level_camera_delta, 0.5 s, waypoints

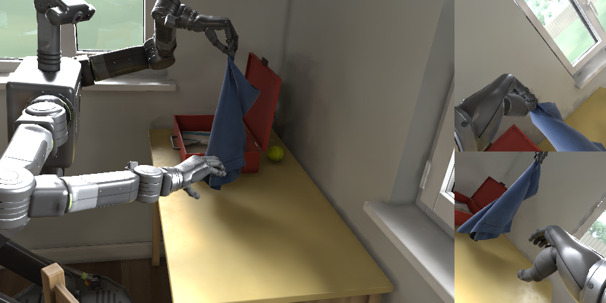R -12 597 1061, 47 74 48, 51 -67 54, 71, tips 15 4 124, 21 90 125, 4 90 125, -13 90 122, -27 88 109. L 36 296 1310, 57 82 -1, -81 57 9, 0, tips 15 -42 124, 24 -48 125, 5 -48 126, -13 -47 122, -28 -49 109. Base. Camera 818, 3 43 90, 100 -8 0

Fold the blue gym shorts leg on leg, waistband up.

R498500494500499500499t500500500i500501499m500500500r500500500l499504499 L499500501501500501500t503475488i495514493m500508496r500499500l500500500 B500501500
